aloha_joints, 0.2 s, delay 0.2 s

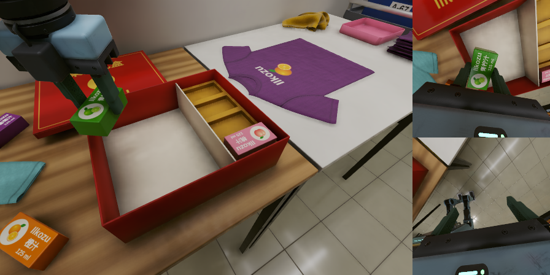R joints 37 121 32 117 -46 103 -140, 335 -356 241, 0 0 -100, 0 -100 0, 110. L joints 153 45 -93 114 111 -95 67, 453 186 148, 10 -1 -99, -4 -100 1, 46. Torso joints 301. Base. Head 3 49. Camera 225 4 339, 66 3 -75, 5 -100 0
[2.677, 0.782, -1.620, 1.990, 1.942, -1.660, 1.177, 0.41, 0.645, 2.106, 0.566, 2.036, -0.795, 1.798, -2.438, 1.00, 0.301, 0.000, 0.000, 0.000, 0.051, 0.850]

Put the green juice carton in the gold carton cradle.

[2.622, 0.617, -1.578, 1.890, 1.932, -1.634, 0.969, 0.38, 0.645, 2.104, 0.566, 2.037, -0.796, 1.798, -2.438, 1.00, 0.301, 0.000, 0.000, 0.000, 0.051, 0.849]
